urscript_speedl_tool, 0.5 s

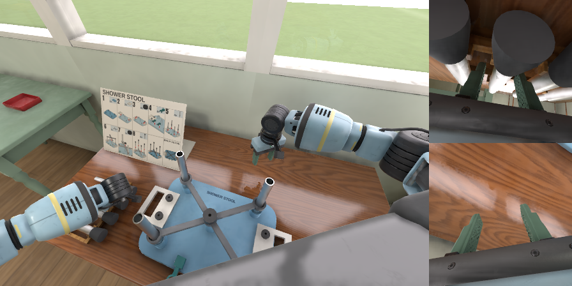R 193 542 406, 2 100 0, -94 2 -34, 60. L -422 628 283, -61 77 19, -31 0 -95, 45. Base. Camera 652, 0 74 67, 100 0 0

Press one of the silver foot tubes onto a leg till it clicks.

speedl(in_tool([0.000, 0.000, 0.000, 0.00, 0.00, 0.00]), a=5) # right
rq_move(117) # right
speedl(in_tool([0.000, 0.001, 0.000, 0.00, 0.00, 0.00]), a=5) # left
rq_move(244) # left
set_base([0.000, 0.000, 0.000])
